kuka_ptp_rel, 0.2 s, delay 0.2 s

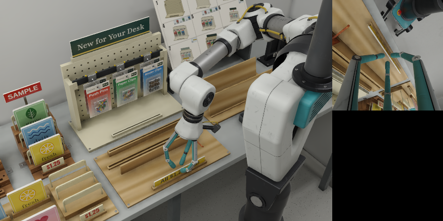R joints 66 40 -97 124 -123 73 165, 313 -30 45, 8 16 -98, -24 96 13, 21, tips 0 -17 199, 15 8 199, -15 8 199. Torso joints 502. Base. Camera -210 652 1048, 48 -57 -66, -76 -65 0

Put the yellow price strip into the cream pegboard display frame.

PTP_REL {A1 -0.17, A2 0.07, A3 -0.04, A4 -0.09, A5 -0.17, A6 -0.12, A7 -0.09}
GRIP(20.9)
